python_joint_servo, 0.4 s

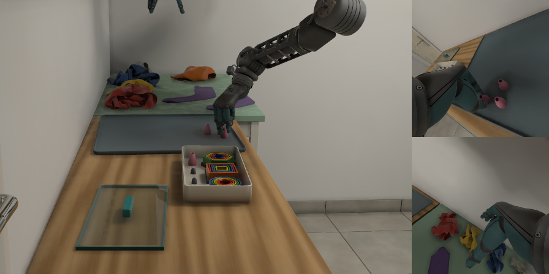R joints 47 86 -62 137 -135 61 -118, 432 -299 349, 1 1 -100, 100 0 1, 96, tips 15 -12 123, 21 106 124, 4 106 125, -13 107 122. L joints -6 50 -58 114 -16 -79 114, 281 270 31, 0 -1 -100, -74 -67 1, 5, tips 15 -30 125, 16 -57 126, 7 -43 68, -10 -40 60. Torso joints 545. Base. Camera 508 1805 447, -11 -96 -27, -99 11 2
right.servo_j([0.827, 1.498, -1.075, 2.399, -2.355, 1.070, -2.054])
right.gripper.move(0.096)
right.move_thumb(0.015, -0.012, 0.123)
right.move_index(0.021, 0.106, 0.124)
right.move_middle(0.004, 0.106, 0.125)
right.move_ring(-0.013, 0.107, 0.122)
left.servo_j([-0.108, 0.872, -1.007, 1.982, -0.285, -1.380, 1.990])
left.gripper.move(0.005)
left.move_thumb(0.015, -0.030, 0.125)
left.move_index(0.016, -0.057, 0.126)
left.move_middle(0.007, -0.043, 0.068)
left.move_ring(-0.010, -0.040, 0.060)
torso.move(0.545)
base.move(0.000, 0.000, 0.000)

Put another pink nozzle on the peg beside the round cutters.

left.servo_j([-0.111, 1.006, -0.944, 2.136, -0.175, -1.439, 1.995])
left.gripper.move(0.000)
left.move_thumb(0.016, -0.039, 0.123)
left.move_index(0.017, -0.049, 0.124)
left.move_middle(0.007, -0.043, 0.065)
left.move_ring(-0.010, -0.041, 0.058)
